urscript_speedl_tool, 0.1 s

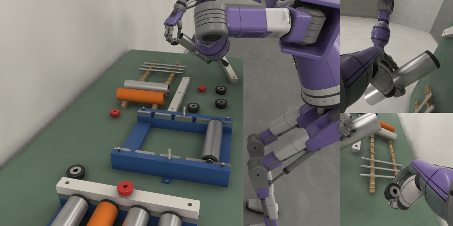R 28 416 1442, 5 100 3, -69 5 -72, 40, tips 15 19 124, 24 75 125, 6 74 125, -10 43 56. L 122 405 1273, -54 55 64, -29 59 -75, 42, tips 15 -17 124, 21 -73 126, 4 -74 126, -12 -73 121. Base. Camera 1345, 0 51 86, 100 -1 0

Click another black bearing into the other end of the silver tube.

speedl(in_tool([0.100, -0.007, -0.183, 0.08, 0.14, -0.41]), a=5) # right
rq_move(187) # right
set_thumb([0.000, 0.000, 0.000]) # right
set_index([0.000, 0.000, 0.000]) # right
set_middle([0.000, 0.000, 0.000]) # right
set_ring([0.000, 0.000, 0.000]) # right
speedl(in_tool([0.011, -0.005, -0.002, 0.03, -0.56, 0.93]), a=5) # left
rq_move(184) # left
set_thumb([0.000, 0.000, 0.000]) # left
set_index([0.000, 0.000, 0.000]) # left
set_middle([0.000, 0.000, 0.000]) # left
set_ring([0.000, 0.000, 0.000]) # left
set_base([0.000, 0.000, 0.00])
